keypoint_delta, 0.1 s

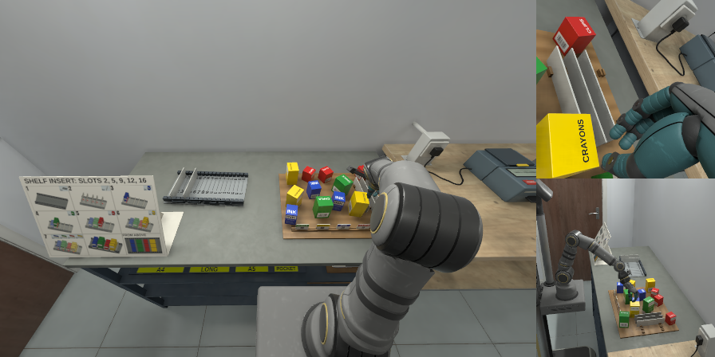R 382 535 437, -1 100 0, 84 0 54, 13, tips 12 27 104, 20 52 105, 5 52 105. Base. Head 0 46. Camera 682, 0 72 70, 100 0 0

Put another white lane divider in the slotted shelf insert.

R536503541492499505506499497t500500500i500500500m500499500 B500500500
